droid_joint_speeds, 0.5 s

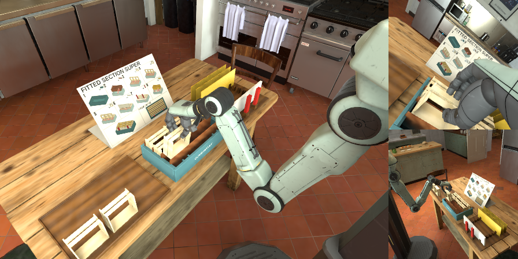R joints -31 8 134 -1 -96 1, 490 270 212, 13 7 -99, 85 50 15, 28, tips 20 31 149, 31 78 150, 9 79 150, -13 50 69. Torso joints 617. Base. Camera -170 447 871, 68 -25 -69, -32 -95 2

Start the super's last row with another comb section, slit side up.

[0.00, 0.07, -0.08, 0.00, -0.07, 0.00, 0.89, 0.000, 0.000, 0.000, 0.000, 0.000, 0.000, 0.000, 0.000, 0.000, 0.000, 0.000, 0.000, 0.000, 0.000, 0.000, 0.000]
